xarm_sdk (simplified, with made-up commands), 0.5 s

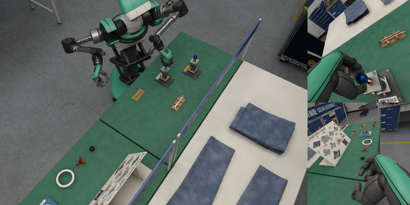R 529 -456 270, 70 26 -67, 34 -94 -2, 7, tips 17 32 106, 18 63 108, 7 43 74, -10 40 66, -21 39 59. L 530 22 184, -1 0 -100, -84 -55 0, 20, tips 16 -27 124, 24 -62 126, 7 -61 125, -10 -41 60, -21 -40 55. Base. Camera 1510 -753 1574, -45 31 -84, 55 84 2
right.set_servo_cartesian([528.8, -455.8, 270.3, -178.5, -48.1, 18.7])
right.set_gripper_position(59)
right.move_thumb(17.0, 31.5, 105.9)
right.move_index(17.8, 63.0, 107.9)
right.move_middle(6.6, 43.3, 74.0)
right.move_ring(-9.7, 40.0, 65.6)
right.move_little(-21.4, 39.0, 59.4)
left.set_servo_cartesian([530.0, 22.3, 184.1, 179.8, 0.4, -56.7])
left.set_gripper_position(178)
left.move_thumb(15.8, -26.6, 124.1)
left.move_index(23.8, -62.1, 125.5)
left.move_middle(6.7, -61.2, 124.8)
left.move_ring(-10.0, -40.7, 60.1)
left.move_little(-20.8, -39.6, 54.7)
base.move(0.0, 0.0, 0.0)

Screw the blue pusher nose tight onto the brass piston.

right.set_servo_cartesian([528.7, -455.4, 271.0, -178.5, -48.1, 18.7])
right.move_thumb(17.1, 31.4, 105.9)
right.move_index(17.4, 63.0, 107.6)
right.move_middle(6.6, 43.4, 74.2)
right.move_ring(-9.7, 39.7, 65.3)
right.move_little(-21.0, 39.3, 58.6)
left.set_servo_cartesian([529.3, 19.7, 183.7, 179.6, -0.5, -102.6])
left.set_gripper_position(48)
left.move_thumb(16.1, -37.8, 121.1)
left.move_index(22.8, -55.4, 123.5)
left.move_middle(6.5, -57.9, 123.5)
left.move_ring(-9.9, -42.5, 55.8)
left.move_little(-21.3, -40.8, 51.6)
base.move(0.0, -0.1, 0.0)
